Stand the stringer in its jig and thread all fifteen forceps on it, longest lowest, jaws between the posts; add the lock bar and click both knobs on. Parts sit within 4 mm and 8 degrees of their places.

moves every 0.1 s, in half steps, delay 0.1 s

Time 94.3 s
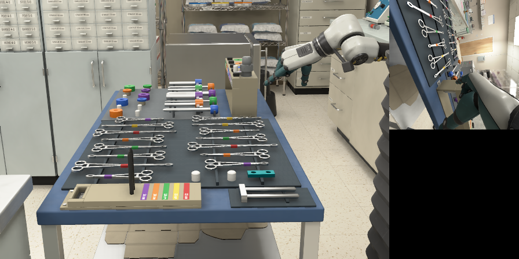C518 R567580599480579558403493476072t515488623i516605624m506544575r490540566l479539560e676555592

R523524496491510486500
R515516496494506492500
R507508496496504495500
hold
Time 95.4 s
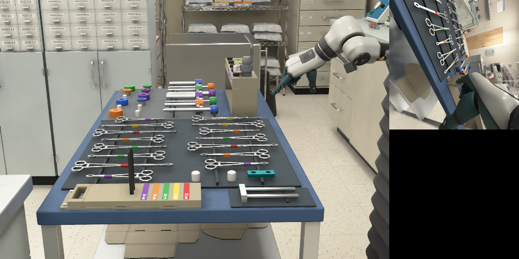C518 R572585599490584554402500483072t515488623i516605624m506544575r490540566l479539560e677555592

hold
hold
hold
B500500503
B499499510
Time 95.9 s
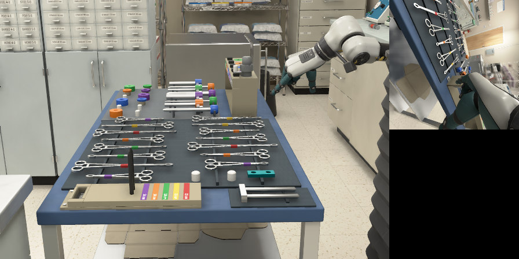C518 R572585598490584554402500483072t515488623i516605624m506544575r490540566l479539560e676555591

B499498518
B498497526
R499498498 B498497534
B497496542
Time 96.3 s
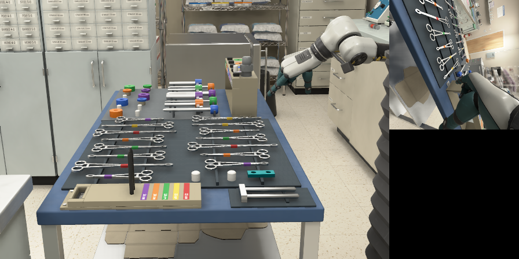C518 R567585595487584553403500477072t515488623i516605624m506544575r490540566l479539560e673555593

B497496549
B496495555
B496494561
B495493567
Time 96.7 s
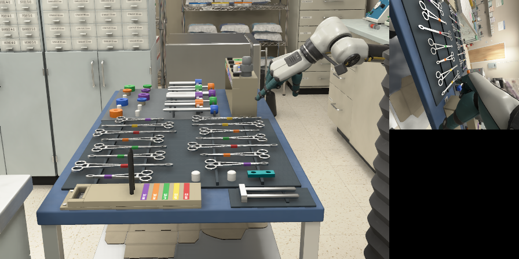C518 R556585584480584551407500463072t515488623i516605624m506544575r490540566l479539560e662555598

B495493572
B495493576
B495492581
B495492583
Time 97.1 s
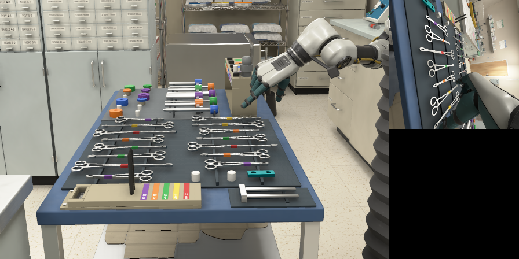C518 R545585569471584546415500447072t515488623i516605624m506544575r490540566l479539560e645555602

B494491586
B494491589
B494491590
B495492588
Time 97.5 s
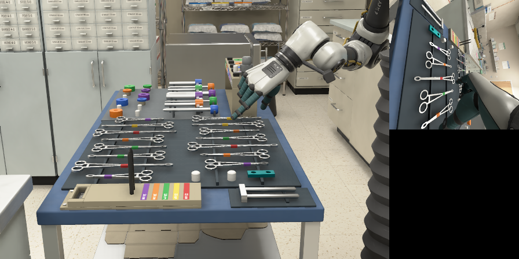C518 R534585544460584537433500426072t515488623i516605624m506544575r490540566l479539560e624555603

B494491589
B494491587
B494492585
B495492581
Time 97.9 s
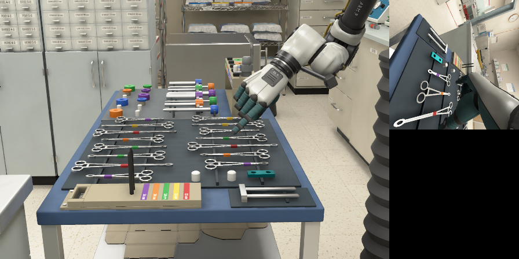C518 R530585518452584525453500412072t515488623i516605624m506544575r490540566l479539560e602555597

B495492579
B495493575
B496494570
B496494564
